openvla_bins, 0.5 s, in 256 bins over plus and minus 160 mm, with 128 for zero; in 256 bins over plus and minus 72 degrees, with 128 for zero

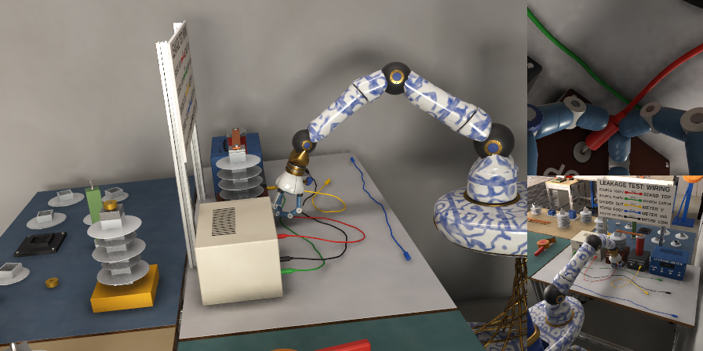R 52 126 1868, -28 91 31, 26 38 -89, 7, tips 0 -14 132, 7 7 131, -6 7 130. Base. Camera 787, -9 -94 -34

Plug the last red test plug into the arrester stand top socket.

127 121 126 128 127 135 0 128 128 128 128 128 128 128 128 127 128 128 128
